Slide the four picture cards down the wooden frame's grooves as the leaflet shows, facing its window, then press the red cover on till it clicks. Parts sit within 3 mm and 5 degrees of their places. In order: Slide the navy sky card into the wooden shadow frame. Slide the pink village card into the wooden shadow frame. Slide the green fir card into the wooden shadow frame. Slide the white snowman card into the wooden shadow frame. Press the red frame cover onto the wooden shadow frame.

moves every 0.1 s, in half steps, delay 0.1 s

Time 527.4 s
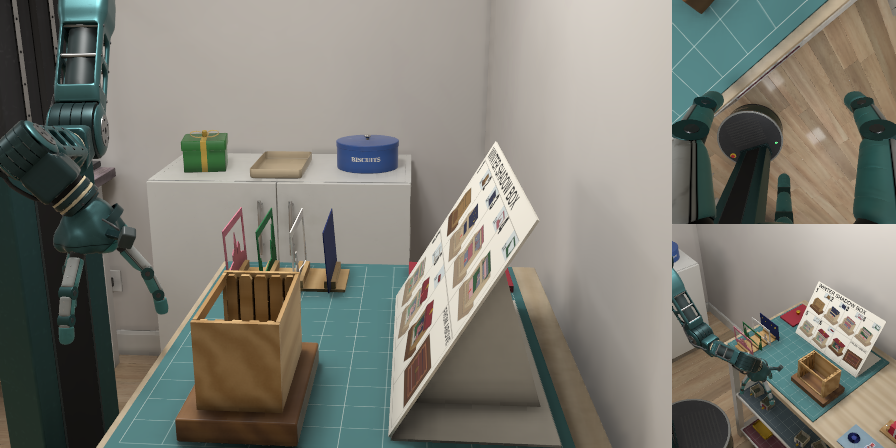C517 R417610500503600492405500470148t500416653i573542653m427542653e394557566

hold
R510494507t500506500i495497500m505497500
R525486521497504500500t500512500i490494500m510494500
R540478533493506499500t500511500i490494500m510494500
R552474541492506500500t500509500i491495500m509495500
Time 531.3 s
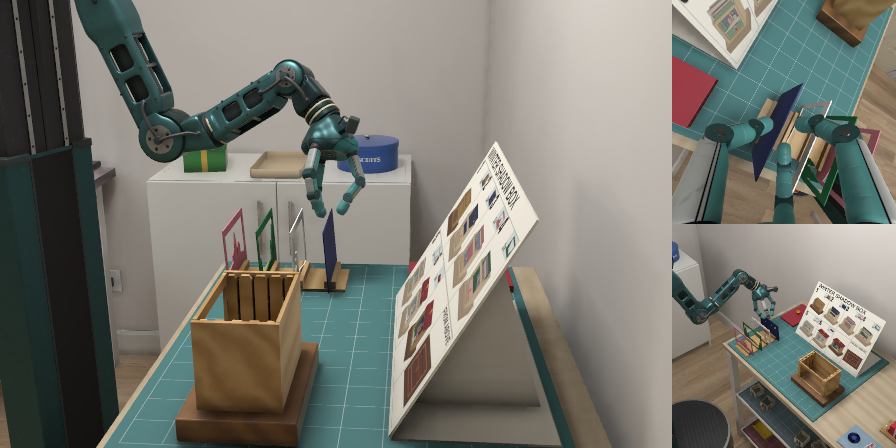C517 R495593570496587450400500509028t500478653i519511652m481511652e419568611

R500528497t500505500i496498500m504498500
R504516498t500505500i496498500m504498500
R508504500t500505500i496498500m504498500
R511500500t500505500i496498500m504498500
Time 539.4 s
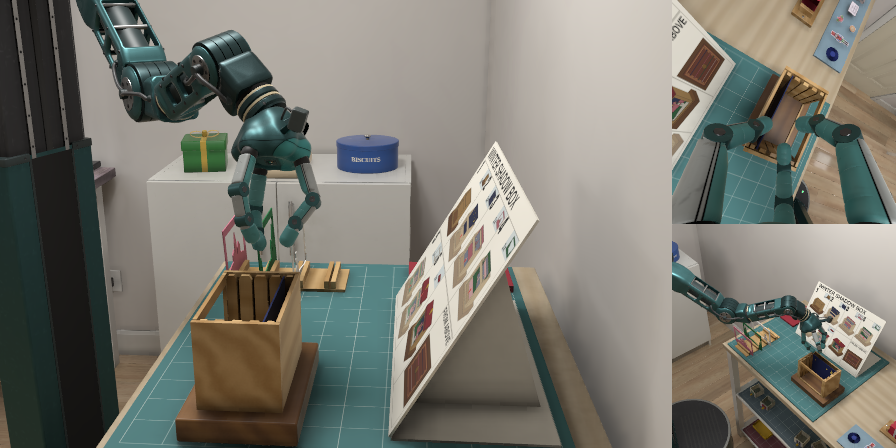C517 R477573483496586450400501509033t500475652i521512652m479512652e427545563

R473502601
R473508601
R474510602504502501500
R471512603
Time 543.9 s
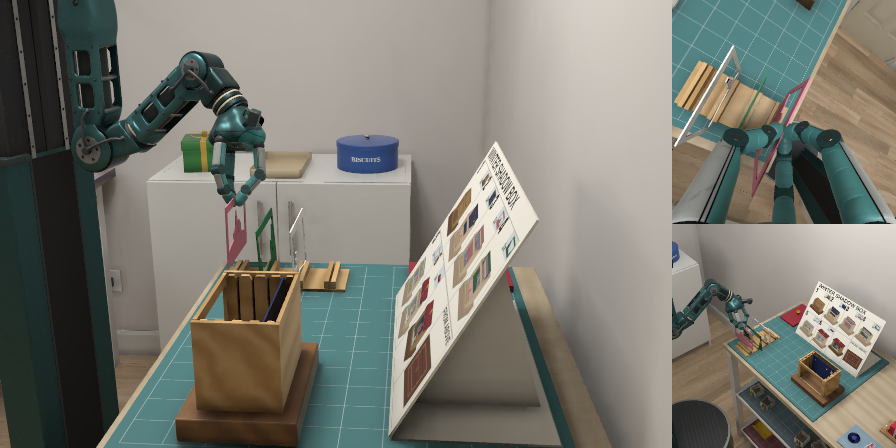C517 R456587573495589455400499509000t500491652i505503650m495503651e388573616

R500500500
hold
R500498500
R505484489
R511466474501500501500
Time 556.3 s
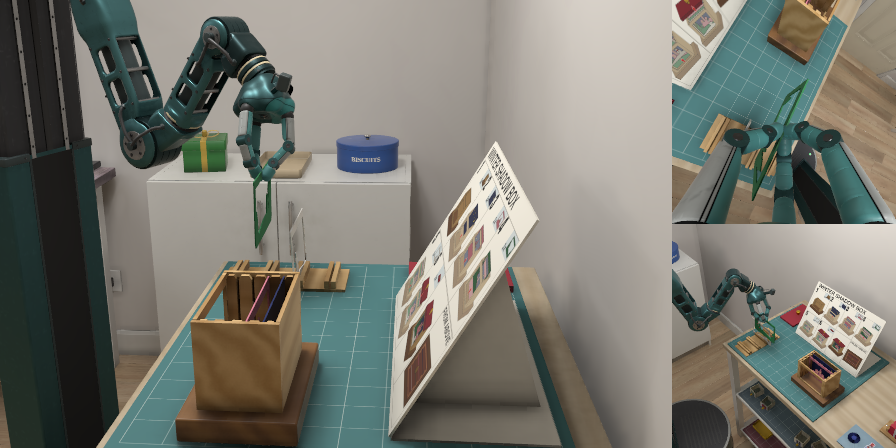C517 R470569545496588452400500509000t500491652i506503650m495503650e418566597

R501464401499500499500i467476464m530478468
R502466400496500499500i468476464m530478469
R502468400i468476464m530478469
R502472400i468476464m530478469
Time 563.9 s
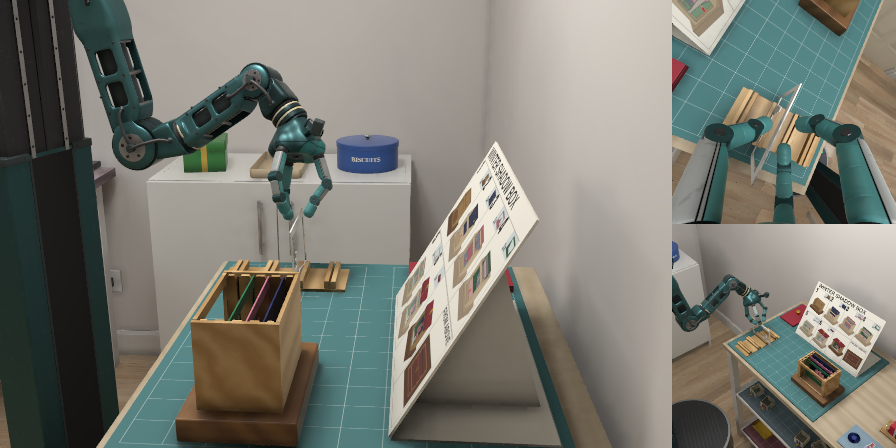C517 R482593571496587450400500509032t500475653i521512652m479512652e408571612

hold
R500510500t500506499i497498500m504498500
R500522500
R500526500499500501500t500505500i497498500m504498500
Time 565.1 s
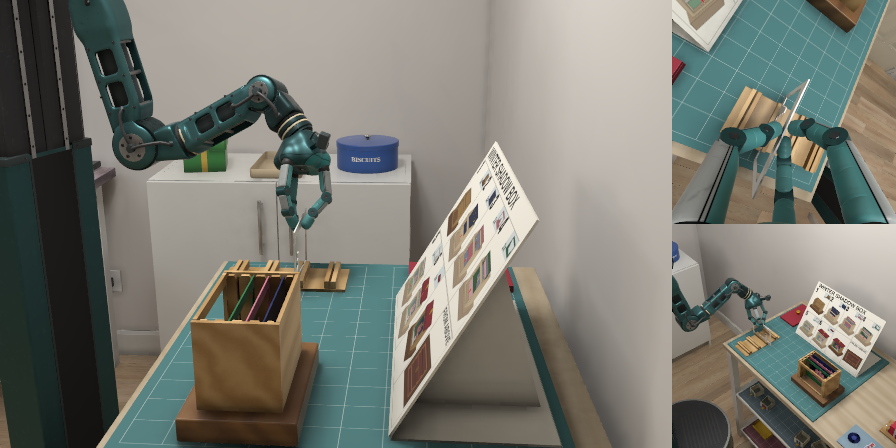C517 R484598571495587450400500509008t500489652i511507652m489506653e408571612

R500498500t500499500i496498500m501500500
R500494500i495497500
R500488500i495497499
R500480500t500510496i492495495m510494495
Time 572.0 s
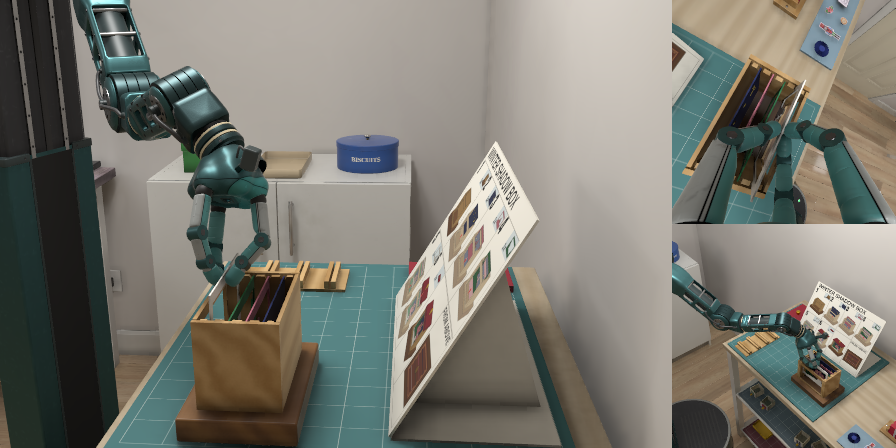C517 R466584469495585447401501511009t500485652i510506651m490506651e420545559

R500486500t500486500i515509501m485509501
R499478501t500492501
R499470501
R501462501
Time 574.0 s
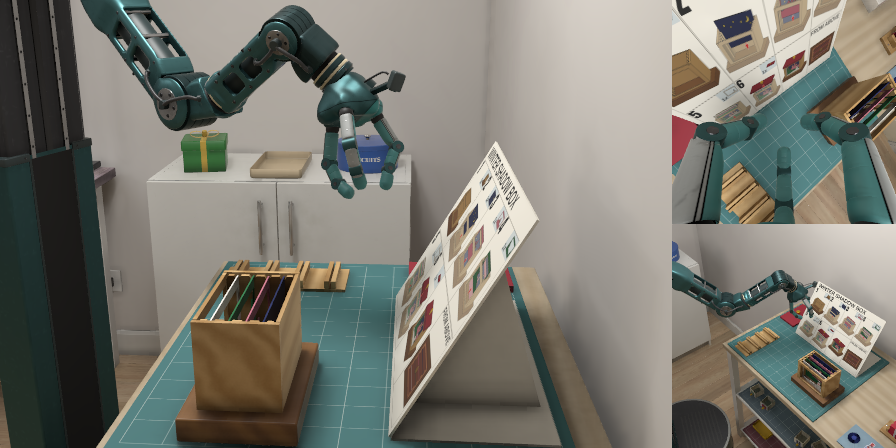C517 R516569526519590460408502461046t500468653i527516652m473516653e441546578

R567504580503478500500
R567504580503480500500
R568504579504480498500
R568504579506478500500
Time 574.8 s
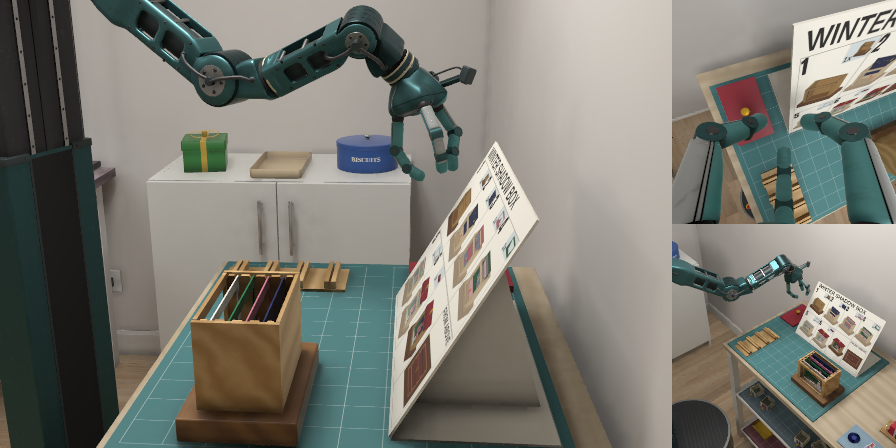C517 R546572560529592473424505435046t500468653i527516652m473516653e456536589

R544528553503486500500
R531530535501490499500
R516524518
R506516508501498499500
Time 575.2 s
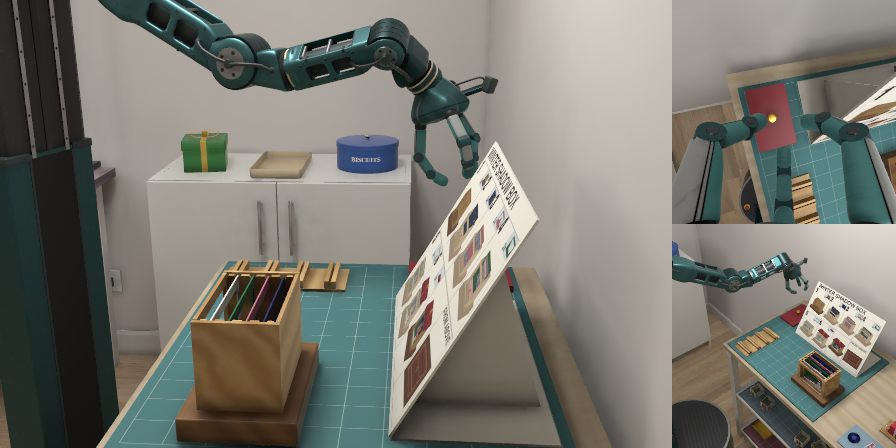C517 R553578569531592477429506429046t500468653i527516652m473516653e460531591

R501508501
hold
hold
hold
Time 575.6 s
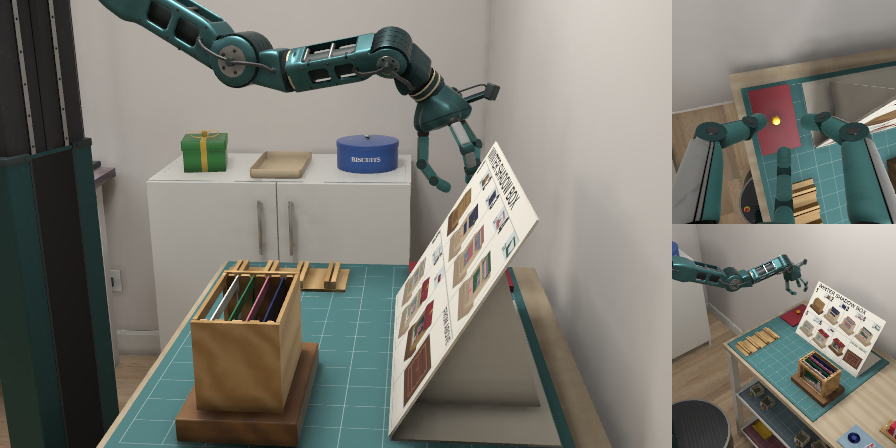C517 R553579569532592477430507429046t500468653i527516652m473516653e460531591

R500504500
R500514500e500514500
R500526500e500530500
R500540500e500542500
R500550500e500544500
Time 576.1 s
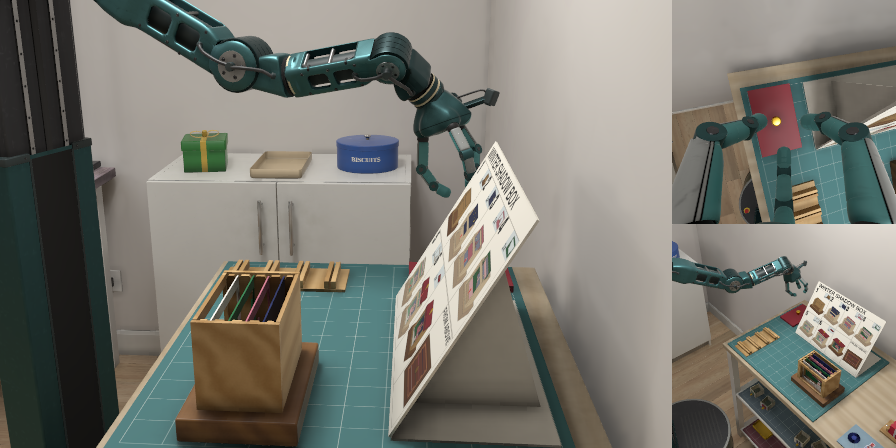C517 R553585569532592477430507429046t500468653i527516652m473516653e460537591

R500552500e500542500
R500546500e500540500
R500540500e500540500
R500538500e500540500
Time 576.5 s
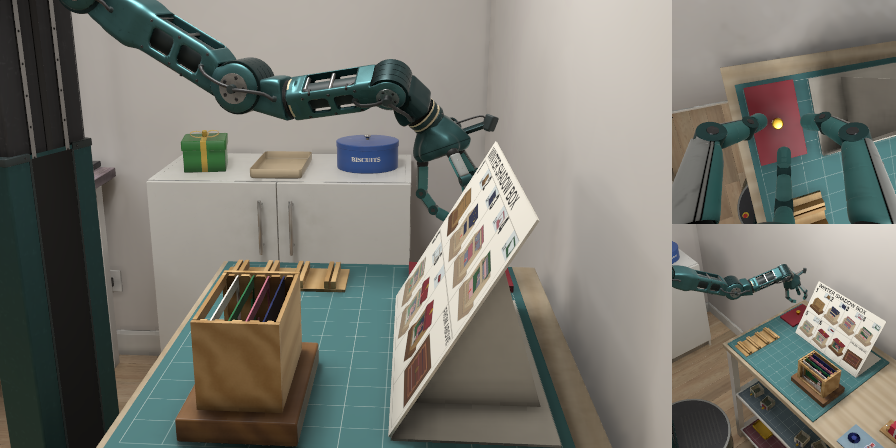C517 R553594569532592477430507429046t500468653i527516652m473516653e460546591

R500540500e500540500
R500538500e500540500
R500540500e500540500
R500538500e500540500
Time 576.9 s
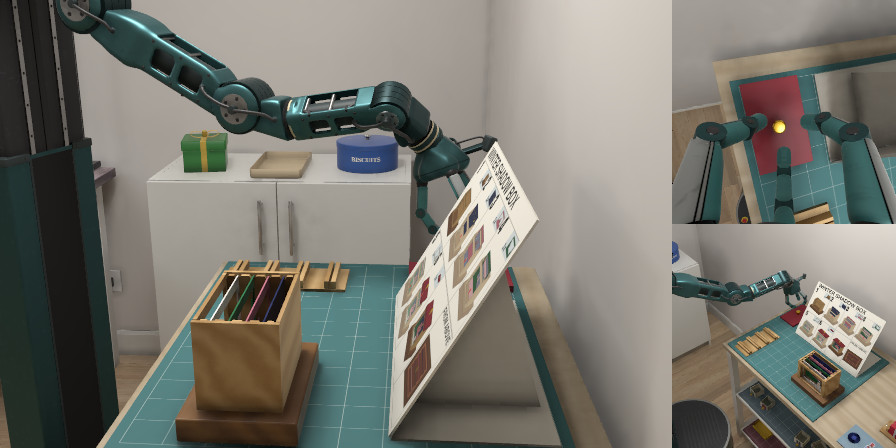C517 R553604569532592477430507429046t500468653i527516652m473516653e460554591

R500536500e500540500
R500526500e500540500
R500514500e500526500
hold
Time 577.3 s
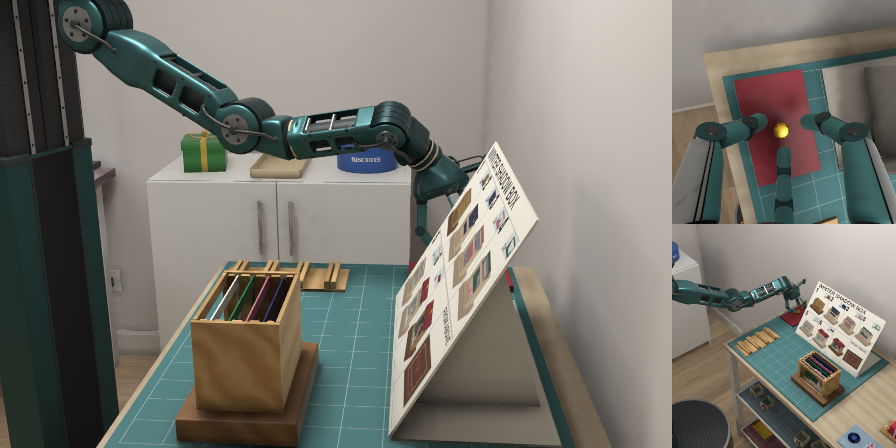C517 R553610569532592477430507429046t500468653i527516652m473516653e460562591

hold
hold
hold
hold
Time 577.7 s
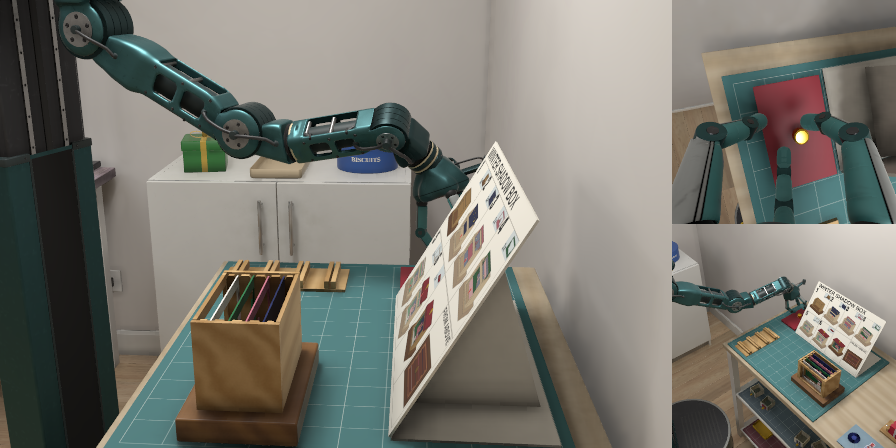C517 R553610569532592477430507429046t500468653i527516652m473516653e460562591

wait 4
R499498499
R497486497
R493474493
R487476485
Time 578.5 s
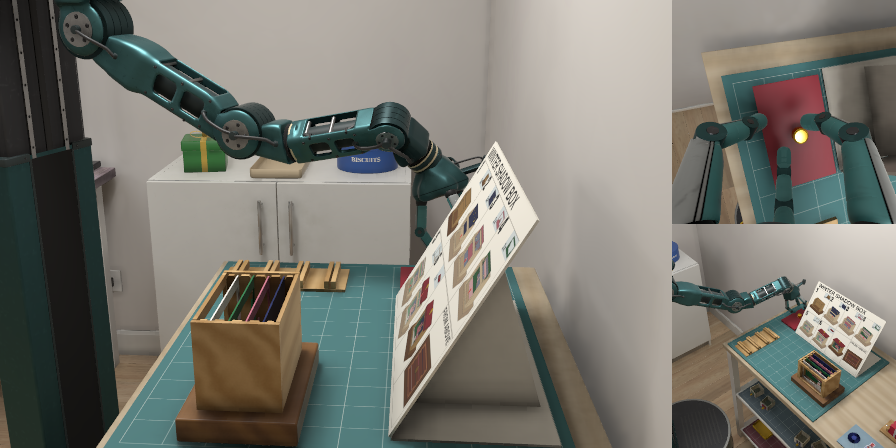C517 R553607568532592477430507429046t500468653i527516652m473516653e460562591

R481490476
R482508475
R487522479
R493522487
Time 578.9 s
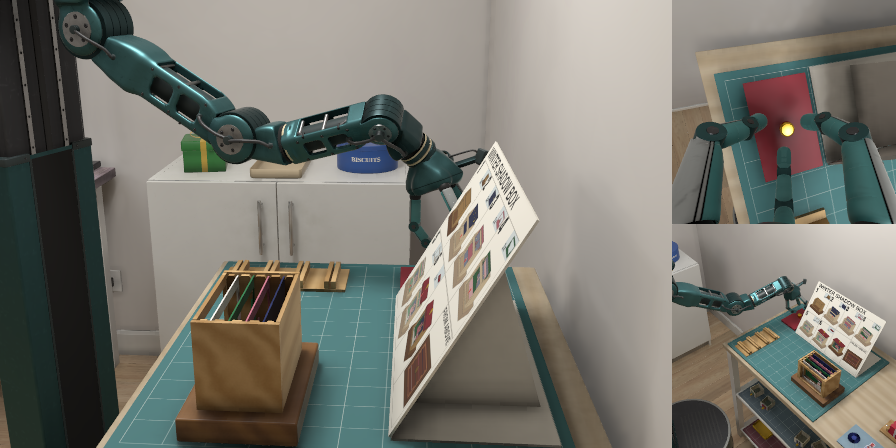C517 R549608564532592477430507429046t500468653i527516652m473516653e457565589

R497516494
R499508499
hold
hold
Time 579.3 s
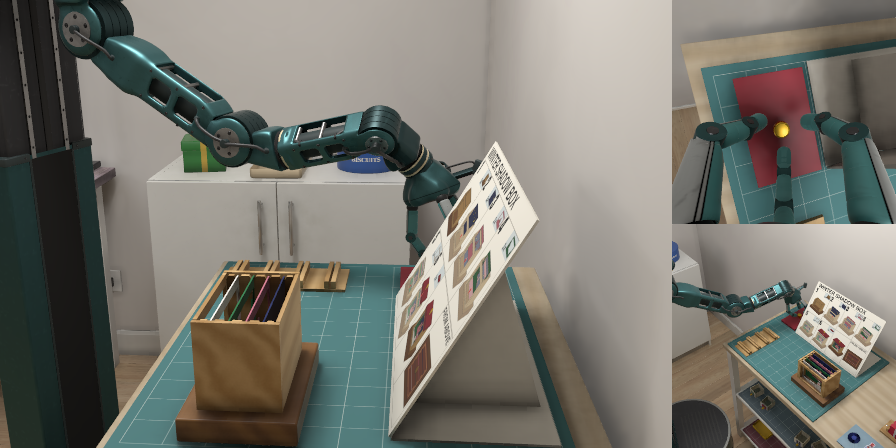C517 R548610563532592477430507429046t500468653i527516652m473516653e457565588

hold
R500512500t500504500i498499501m503498500
R500524500t500506500i496498501m505497500
R500530500t500506500i496498500m505497500
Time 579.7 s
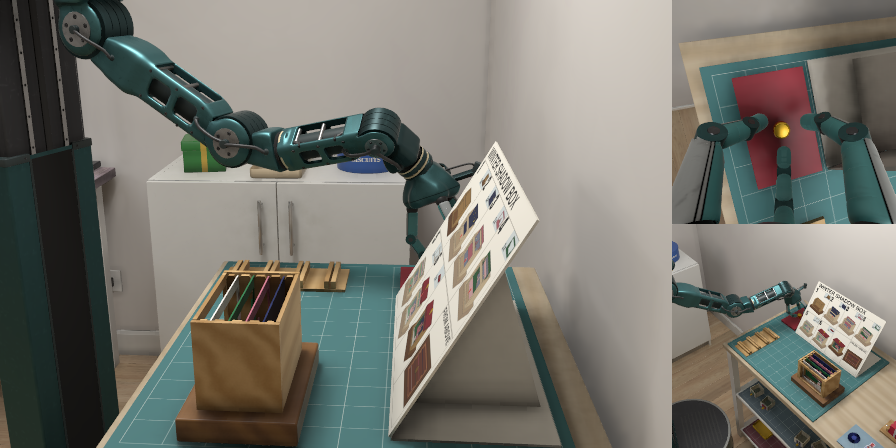C517 R549613563532592477430507429039t500473653i525514653m476514653e457566588

R500530500t500506500i495497500m505497500
R500524500t500506500i494497500m505497500
R500516500t500506500i495497500m505497500
Rt500506500i495497500m504497500
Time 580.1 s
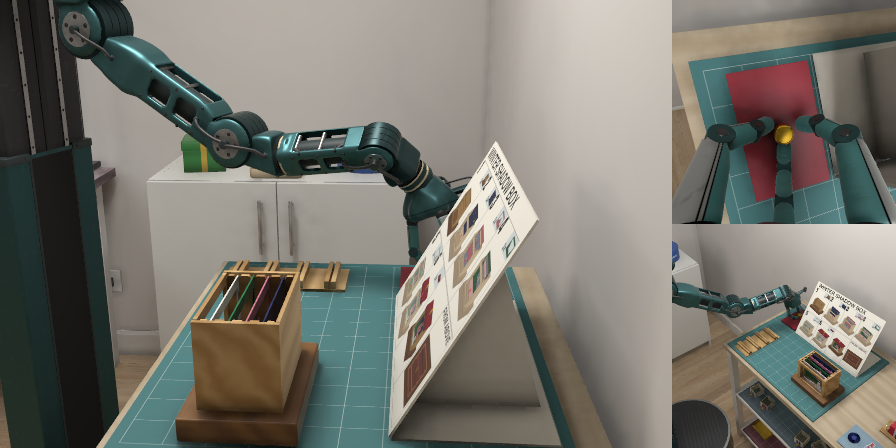C517 R548617563532592477430507429026t500479653i520511653m482510652e457566588

Rt500506500i494497500m499501501
Rt500501499i495497499m498501500
Rt500503499i498499499m501500500
Rt500516492i482490489m518490490
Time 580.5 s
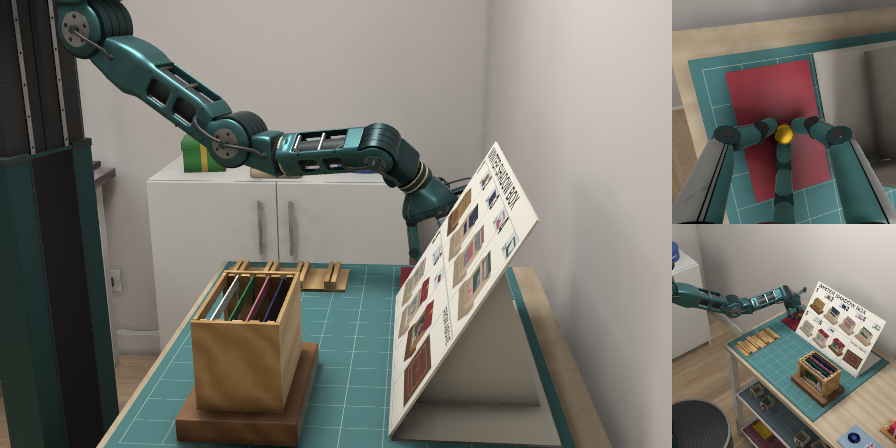C517 R548617563532592477430507429022t500481653i516509653m483510652e457566588

Rt500529483i467481475m533481477
Rt500537474i459476461m541476463
Rm540477464
Rt500535475i460477462
hold
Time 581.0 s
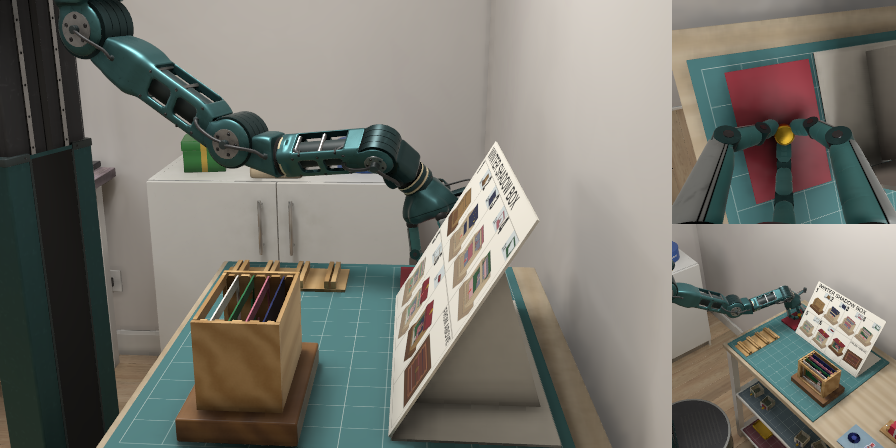C517 R549618563532592477430507429017t500484652i515509652m485509651e457566588

R500496500
R500490500
R500480500t500533478i462478466m537478468
R500470500t500528483i467482474m532481475
R501464499t500526485i470483478m530482479
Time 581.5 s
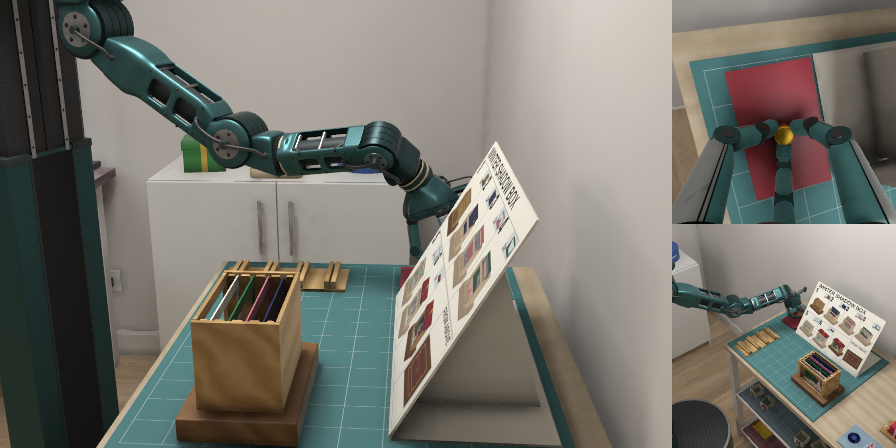C517 R549615563532592477430507429017t500484652i515508652m485509651e457566588

R500464500m530482478
R500472500t500529482i466481473m534480474
R500482500t500532478i463479468m537478468
R500490500t500535475i460478463m540477463
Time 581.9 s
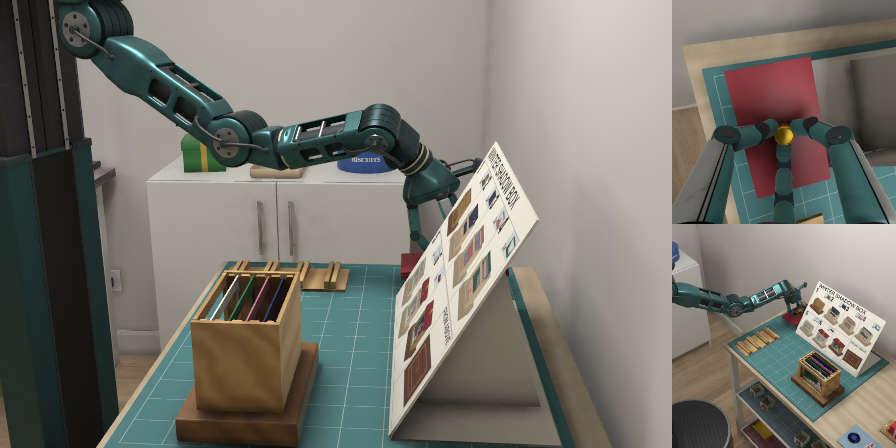C517 R549608563532592477430507429017t500484652i515508652m485509651e457565588

hold
hold
Ri460478463
R499496501
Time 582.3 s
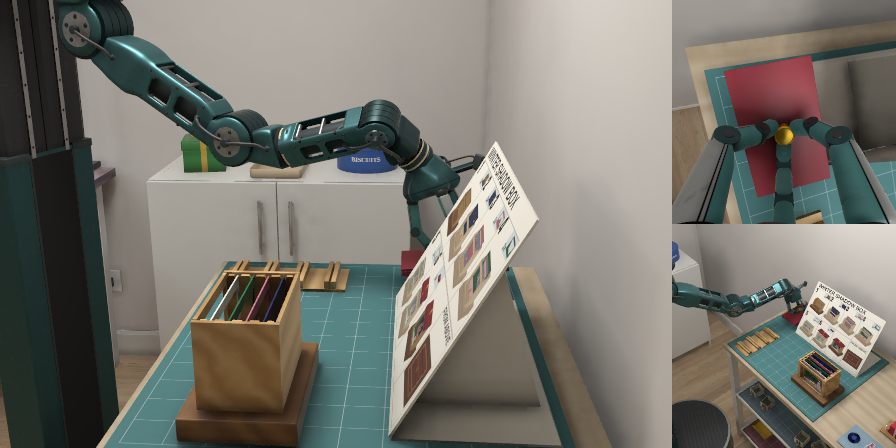C517 R549608563532592477430507429017t500484652i515508652m485509651e457565588

R495482511501502501500
R488468524503506500500
R470454535501512499500
R449444539501518499500
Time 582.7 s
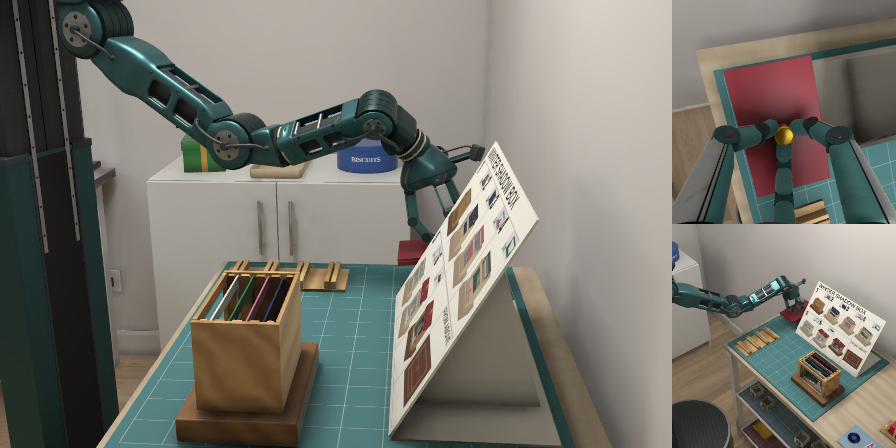C517 R545601567531592477427508432017t500484652i515508652m485509651e455569591

R430440538503522500500
R419444530503526500500
R415448516503528500500
R416454498504530501500
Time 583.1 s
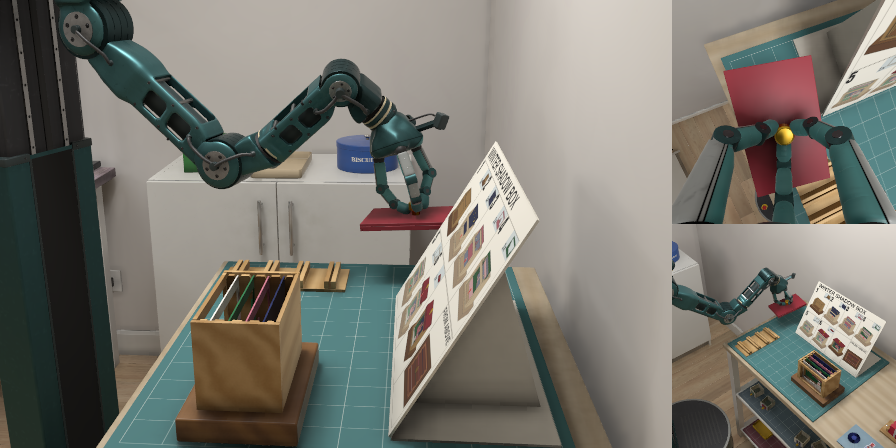C517 R527588574528592473415511449017t500484652i514508652m485509651e449578596

R424462469504532501500
R432468444503534503500
R440474424503536503500
R450480411503536503500
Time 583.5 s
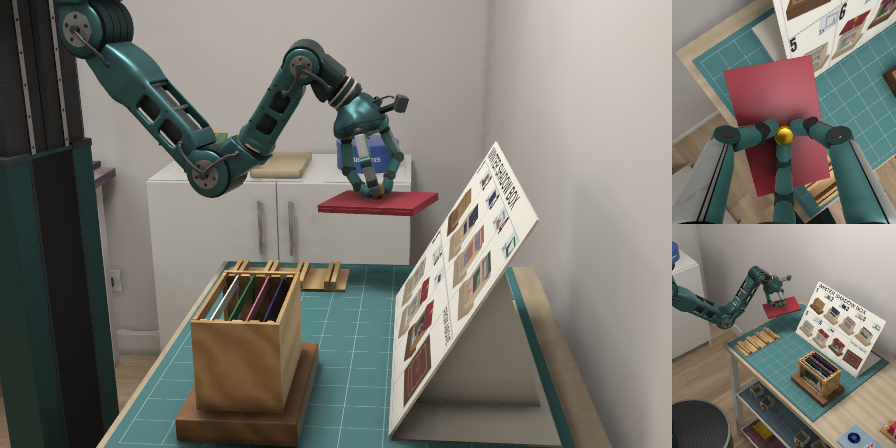C517 R514582563521593470405511470017t500484652i514508652m485509651e445580592

R455484405501534501500
R457486403503534500500i460478464m539476463
R460486403503534500500i460478464m539476463
R461486402503532500500i460478464m539476463
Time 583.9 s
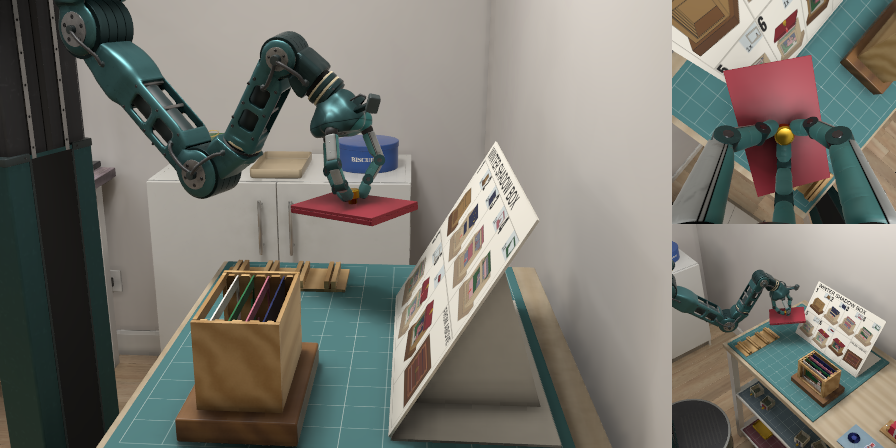C517 R504579543513594468401512495017t500484652i514508652m485509651e443577583

R462488400501532501500i460478464m539476463
R464488402501532501500t499535476i460479464m539476463
R462488403503532500500t499535476i460479464m539476463
R462488403501532499500t499535476i460479464m539476463
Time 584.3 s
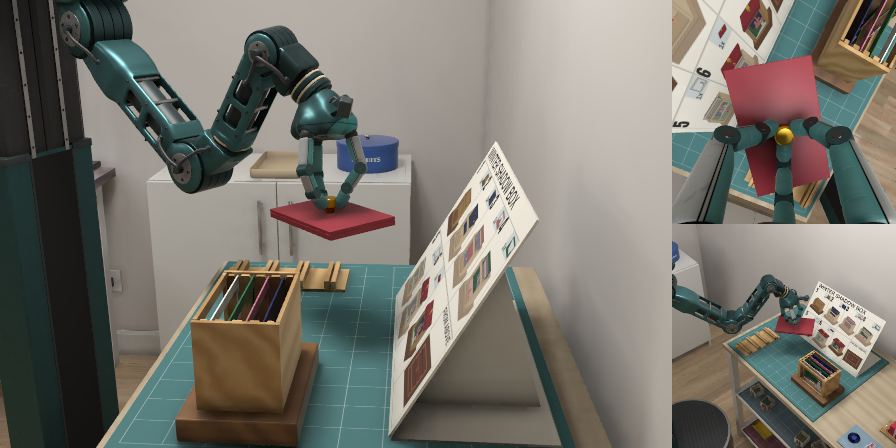C517 R494576518503595469403511522017t500484652i514508652m485509651e441572572

R464488402500532500500t499535476i460479464m539476463
R464488402501532501500t499535476i460479464m539476463
R462488400503532500500t499535476i460479464m539476463
R462490400501530499500t499535476i460479464m539476463
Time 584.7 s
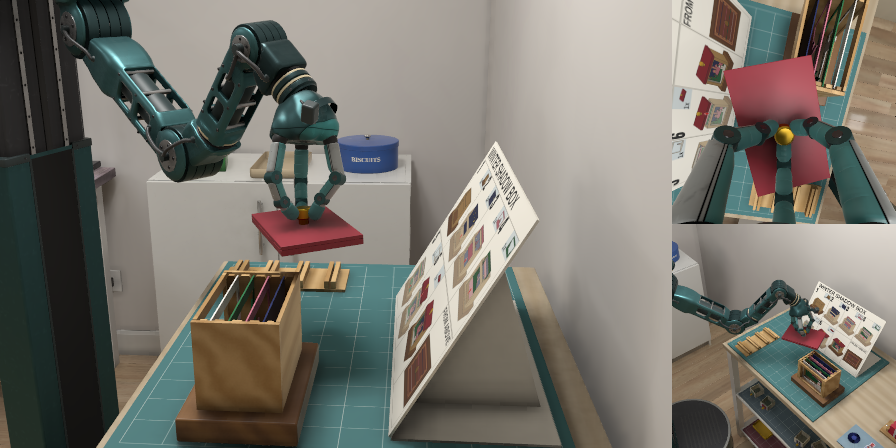C517 R487574500496596471410510543017t500484652i515508652m485509651e439563561

R462492400501530499500t499535476i460479464m539476463
R462496403501532499500t499534476i460479464m539476463
R464502407500532500500t499534476i460479464m539476463
R468508414500528500500t499535476i460479464m539476463
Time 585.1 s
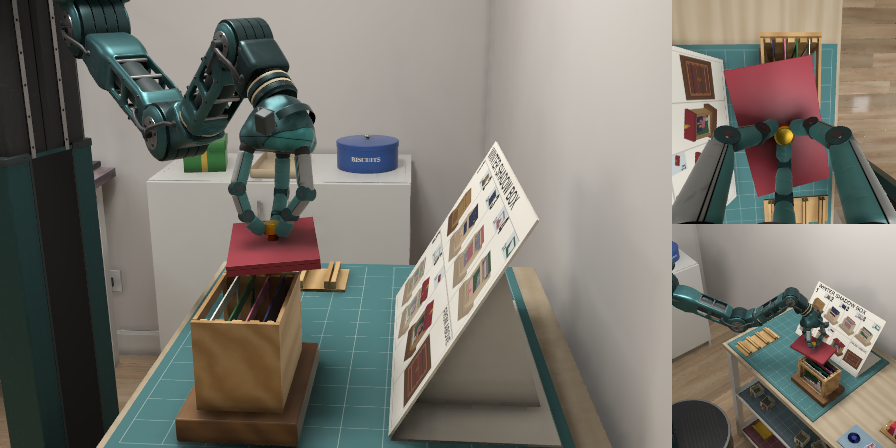C517 R478573478490596474423509563017t500484652i514508652m485509651e437552551

R476518433500520500500t499535476i460479464m539476463
R483524454500514500500t499535476i460479464m539476463
R491524475499508499500t499534476i460479464m539476463
R497516489499504499500t499534476i460479464m539476463
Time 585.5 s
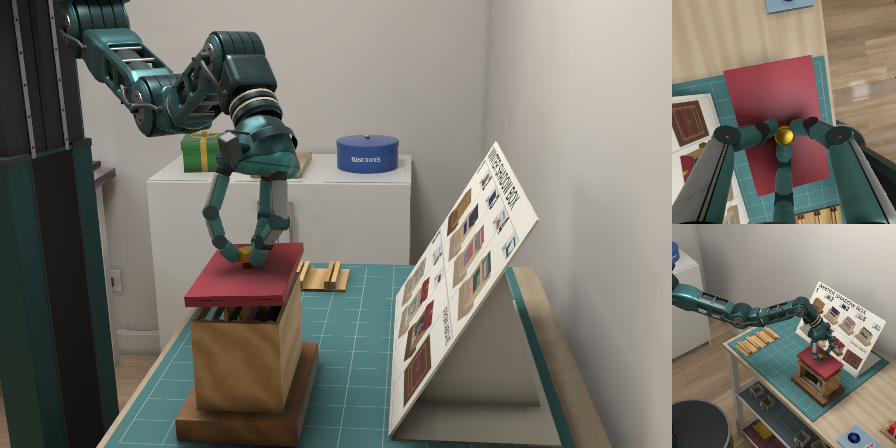C517 R473579467487596476431508572017t500484652i514508652m485509651e435544547

Rt499534476i460479464m539476462
R503500500t499534476i460479464m539476462
Rt499534476i460479464m539476462
R501500501t499534476i460479464m539476462
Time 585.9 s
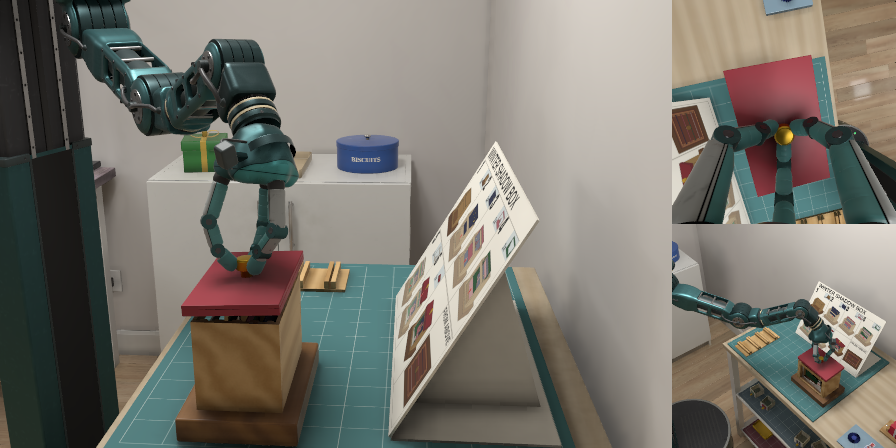C517 R474579467487596476431508572017t500484652i514508652m485509651e435544547

Rt499534476i460479464m539476462
R499506501501500499500t499534476i460479464m539476462
R499512501503500497500t499534476i460479464m539476462
R499514501504500498500t499534476i460479464m539476462
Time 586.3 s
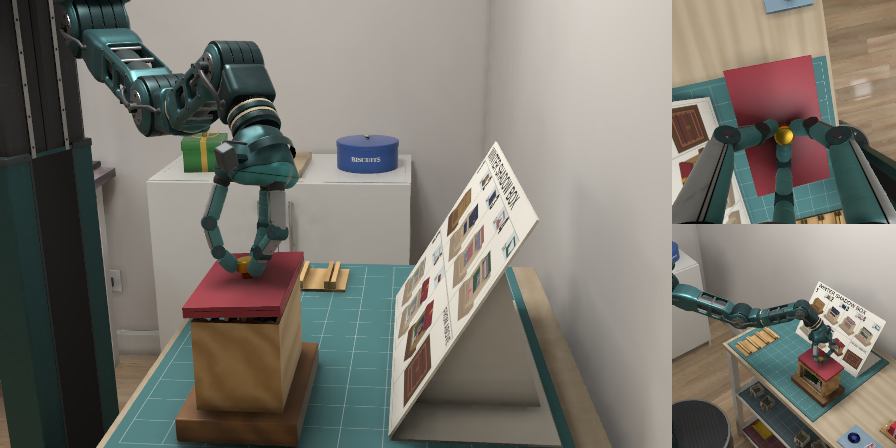C517 R474581467488597478431508572017t500484652i514508652m485509651e434544547

R500512500t499534476i460479464m539476462
R501506501t499534476i460479464m539475462
R506504506t499534476i460479464m539475461
R507502507t499534476i460479464m539475461
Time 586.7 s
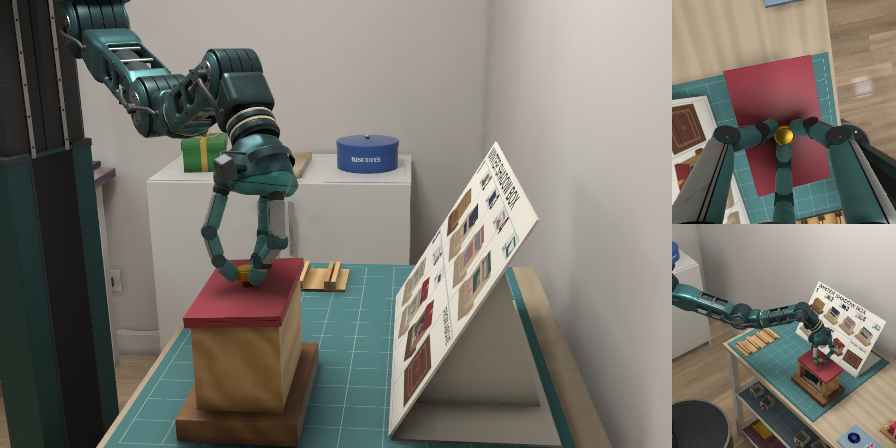C517 R474582467488597478431508572017t500484652i515508652m485509651e434545547

R510502507499500501500t499535476i460479465m539475462
R510504507496500507500t499535476i460479465m539475462
R510508507495500509500t499535476i460479465m539475462
R507512504497500506500t499535476i460479465m539476462
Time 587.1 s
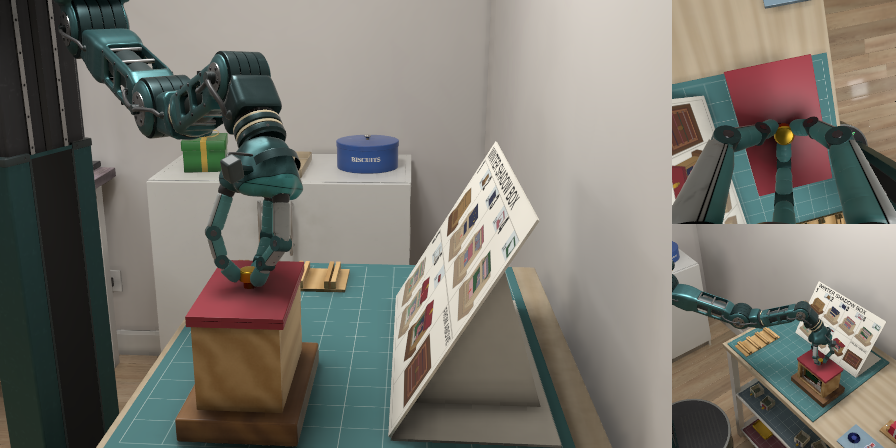C517 R474584468483596476431506572017t500484652i515508652m485508651e436545548

R504512501499500501500t499535476i460479465m539475462
R504508498t499534476i460479464m539475461
Rt499534476i460479465m539475461
Rt499534476i460479465m539475461
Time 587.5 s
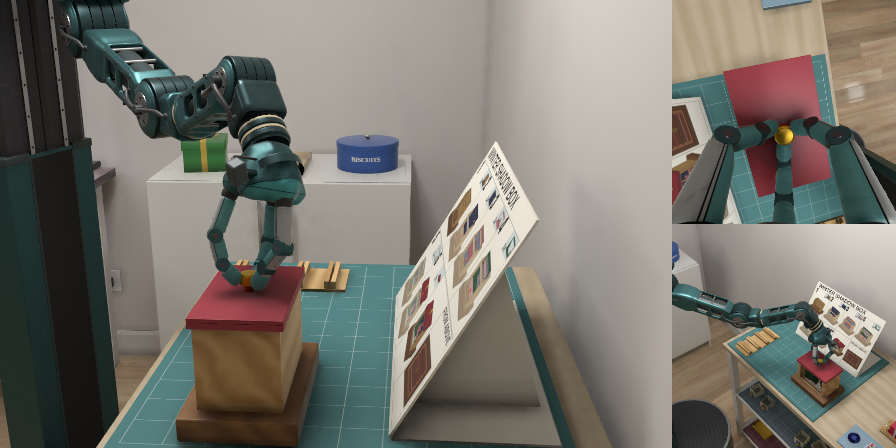C517 R474584468483595475431506572017t500484652i515508652m485508651e436545548

Rt499534476i460480465m539475461
Rt499534476i460480465m539475461
R501516499t499534476i460480465m539475461
R500524497t499534476i460480465m539475461
R500532497t499534476i460480465m539476462
R500538497t499534477i460480466m539476463
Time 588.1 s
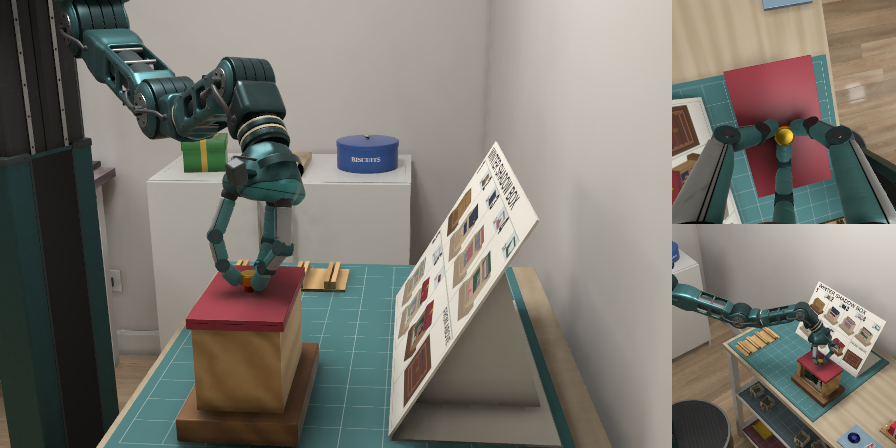C517 R474585468483595474431508572017t500484652i515508651m485509651e436546548

R500538497t500535476i460477463m539477465
R500538497
hold
R500534497
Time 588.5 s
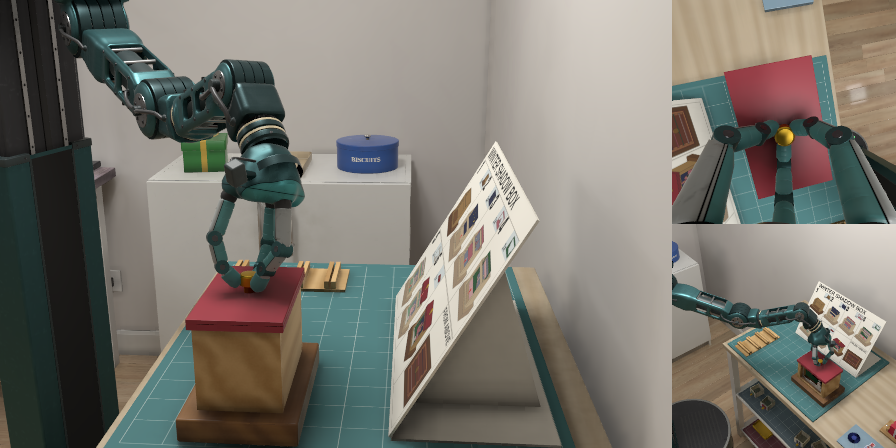C517 R474585468484595473431508572017t500484651i515508651m485509651e436546548

R501522499
R503510500
R503502500
R503494500
R503494500
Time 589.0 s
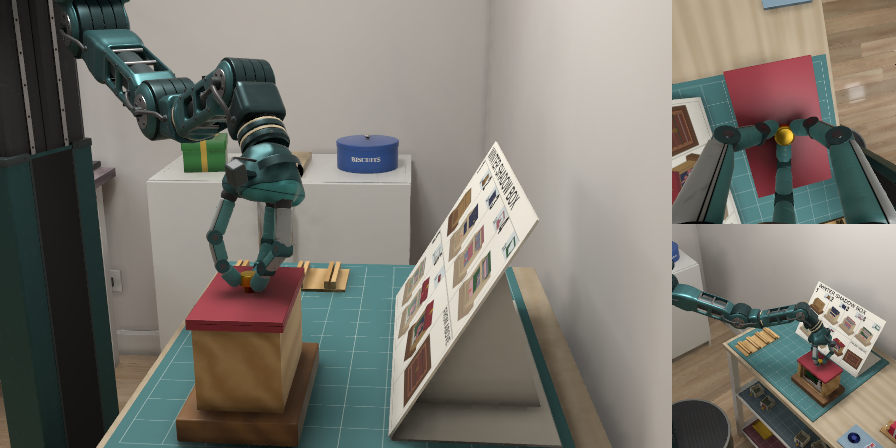C517 R474585468483595476431506572017t500484652i515508652m485509651e436546548

R503494500
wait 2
Rt500519490i477486485m523487486
R501496501t500499500i499500500m501500500
Ri501500500m499500500
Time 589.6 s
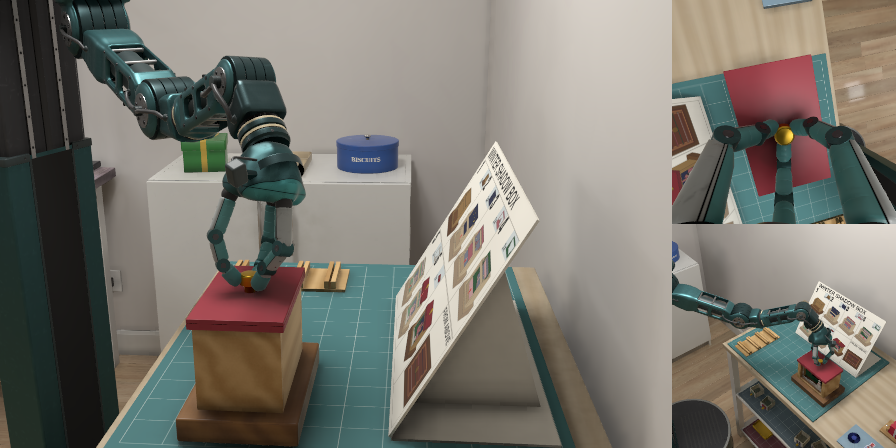C517 R474584468483595476431506572019t500483652i515509652m484509652e436546548

R503496500t500499499i501500499
R503496500t500499499i501500499m499500499
R500494500t500498500i501500499m499501499
R499488501t500491501i507504500m492504500
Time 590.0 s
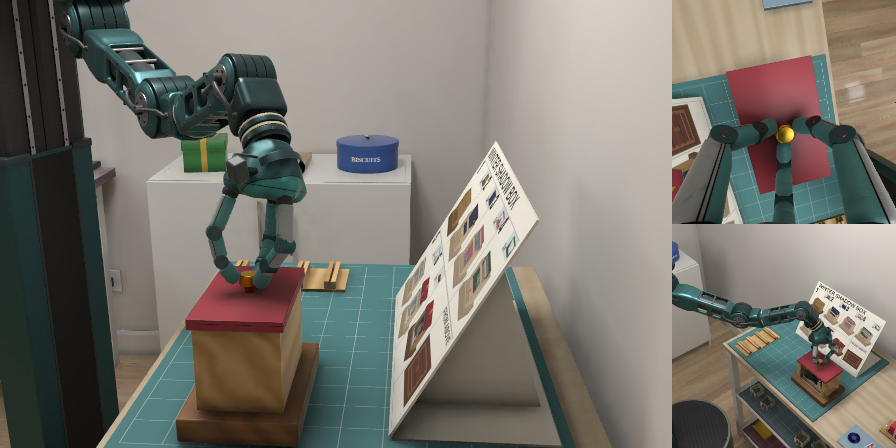C517 R475583468483595475431506572024t500481652i518511652m483510651e436545548

R499480501t500486501i513508500m487507501
R499474501t500482500i516509500m484509501
R499470501t500481500i516509500m483510501
R496464507t500484500i513508500m486508500
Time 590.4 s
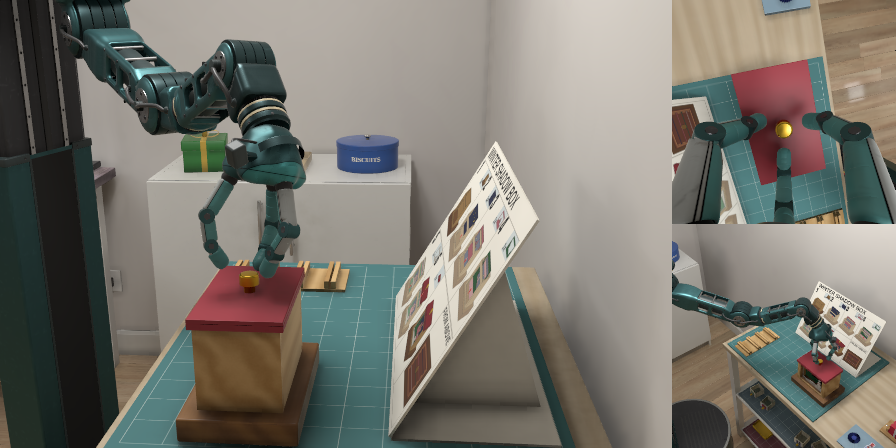C517 R475578468483595475431506572060t500462652i533519652m467519652e437543548

R490458513
R488452519
R485448522
R486450520
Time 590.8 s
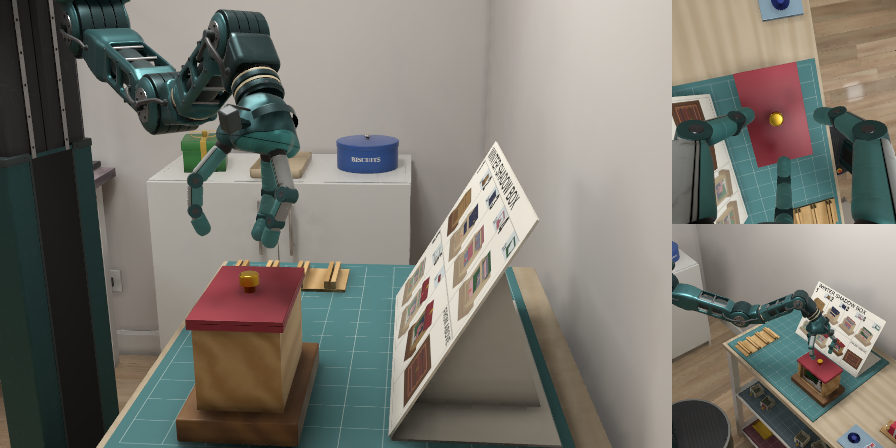C517 R472566473483595475431507572080t500452652i542524652m458524652e437543548

R489460514
R493474510
R497484506
hold
